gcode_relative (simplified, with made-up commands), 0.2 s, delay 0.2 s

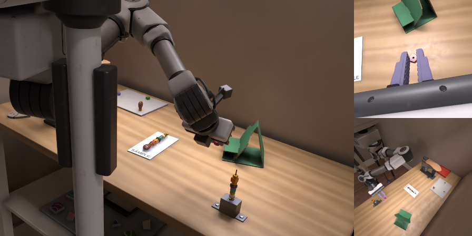R 503 -314 141, 72 -19 -67, -26 -97 0, 14. Base. Camera -351 -400 572, 89 20 -41, 26 -96 9

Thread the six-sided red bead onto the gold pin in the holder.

G91 G1 X-31.4 Y-25.9 Z0.7 A0.1 B-0.2 C-4.4 S0.0
